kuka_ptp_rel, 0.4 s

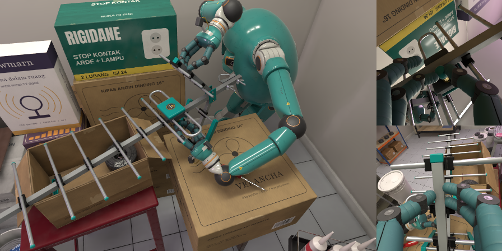R joints 145 -13 -45 44 42 -77 157, 451 394 419, 74 47 -48, 45 -88 -17, 9, tips 0 -13 144, 12 12 145, -12 13 145. L joints 18 81 -12 73 28 78 -50, 495 459 218, 51 -74 44, 67 66 34, 19, tips 0 16 147, 12 -33 147, -12 -8 143. Torso joints 415. Camera 611 1052 865, -16 -66 -73, -97 24 0

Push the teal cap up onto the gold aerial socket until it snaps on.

R: GRIP(0.0)
L: PTP_REL {A1 -0.26, A2 0.39, A3 0.39, A4 0.38, A5 0.27, A6 -0.28, A7 0.14}
L: GRIP(4.3)
